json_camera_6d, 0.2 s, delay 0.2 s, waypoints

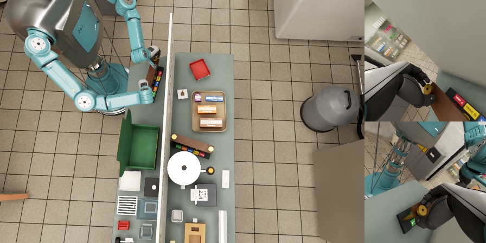R -214 -173 1451, 0 25 97, -20 -95 24, 34, tips 15 22 124, 24 71 126, 7 71 125. L -161 -373 1502, 0 25 97, -42 88 -23, 34, tips 15 -23 124, 24 -71 126, 6 -72 126. Base. Camera 1504, 0 -25 -97
{"right": {"position": [-0.214, -0.173, 1.451], "rotation": [-0.979, 0.198, -0.049, -0.204, -0.949, 0.241], "gripper": 0.034, "thumb": [0.015, 0.022, 0.124], "index": [0.024, 0.071, 0.126], "middle": [0.007, 0.071, 0.125]}, "left": {"position": [-0.161, -0.373, 1.502], "rotation": [0.906, 0.411, -0.103, -0.423, 0.877, -0.226], "gripper": 0.034, "thumb": [0.015, -0.023, 0.124], "index": [0.024, -0.071, 0.126], "middle": [0.006, -0.072, 0.126]}, "base": [0.000, 0.000, 0.000]}

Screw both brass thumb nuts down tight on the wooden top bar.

{"right": {"position": [-0.215, -0.173, 1.452], "rotation": [-0.980, 0.196, -0.048, -0.201, -0.949, 0.242], "gripper": 0.024, "thumb": [0.015, 0.027, 0.124], "index": [0.024, 0.065, 0.126], "middle": [0.007, 0.066, 0.125]}, "left": {"position": [-0.161, -0.371, 1.502], "rotation": [0.905, 0.413, -0.104, -0.426, 0.876, -0.225], "gripper": 0.022, "thumb": [0.015, -0.029, 0.124], "index": [0.024, -0.065, 0.126], "middle": [0.006, -0.066, 0.126]}, "base": [0.000, 0.000, 0.000]}
